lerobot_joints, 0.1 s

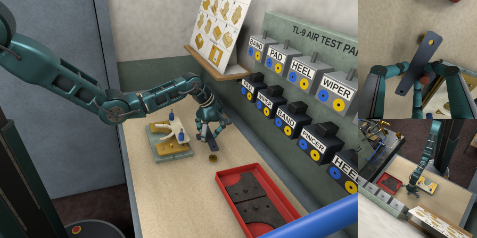R joints -27 36 68 -11 -65 -163, 590 239 77, 0 0 -100, -98 -20 0, 35, tips 0 -28 151, 20 12 150, -23 13 151. Torso joints 749. Base. Camera 519 -482 655, -5 82 -57, 100 7 1
{"j1.pos": -27.0, "j2.pos": 36.2, "j3.pos": 67.7, "j4.pos": -10.8, "j5.pos": -65.0, "j6.pos": -163.3, "grip.pos": 24, "thumb_x.pos": 0.0, "thumb_y.pos": -28.3, "thumb_z.pos": 151.2, "index_x.pos": 20.2, "index_y.pos": 11.6, "index_z.pos": 149.6, "middle_x.pos": -22.9, "middle_y.pos": 13.2, "middle_z.pos": 150.5, "t1.pos": 749.1, "forward.pos": 0.0, "left.pos": 0.0, "turn_left.pos": 0.0}

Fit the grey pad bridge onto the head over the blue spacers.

{"j1.pos": -29.2, "j2.pos": 33.9, "j3.pos": 81.3, "j4.pos": -10.5, "j5.pos": -76.3, "j6.pos": -164.8, "grip.pos": 14, "thumb_x.pos": 0.0, "thumb_y.pos": -4.2, "thumb_z.pos": 139.6, "index_x.pos": -2.5, "index_y.pos": -1.6, "index_z.pos": 135.3, "middle_x.pos": 3.3, "middle_y.pos": -1.6, "middle_z.pos": 134.9, "t1.pos": 749.2, "forward.pos": 0.1, "left.pos": 0.0, "turn_left.pos": 0.0}
